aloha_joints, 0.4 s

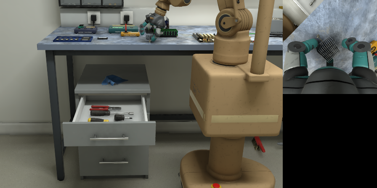R joints 54 18 142 17 75 11, 363 -353 404, 37 -5 -93, 35 -92 19, 66, tips 0 -43 119, 37 22 119, -37 21 119. Torso joints 18. Camera 491 1389 709, -4 -94 -35, -100 4 1
[0.939, 0.323, 2.471, 0.289, 1.308, 0.192, 0.49, 0.000, -0.043, 0.119, 0.037, 0.022, 0.119, -0.037, 0.021, 0.119, 0.018]

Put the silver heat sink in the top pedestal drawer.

[0.938, 0.324, 2.471, 0.288, 1.310, 0.192, 0.43, 0.000, -0.038, 0.119, 0.033, 0.019, 0.119, -0.033, 0.019, 0.119, 0.018]
